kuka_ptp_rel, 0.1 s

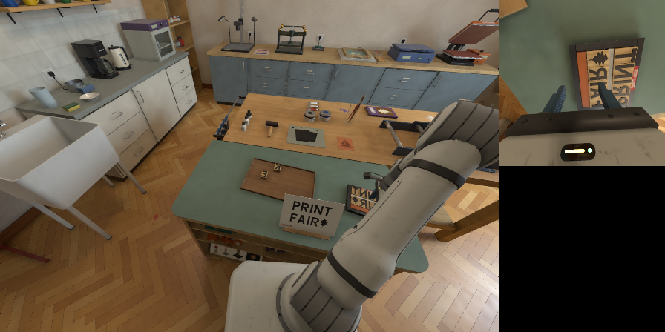R joints 44 40 103 0 36 67, 446 -375 90, 0 0 -100, 94 -35 0, 63. Torso joints 538. Base. Camera 4 154 769, 69 4 -73, 6 -100 0

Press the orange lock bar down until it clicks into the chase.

PTP_REL {A1 -1.24, A2 -1.39, A3 -1.33, A4 -0.05, A5 2.65, A6 1.24}
GRIP(102.9)
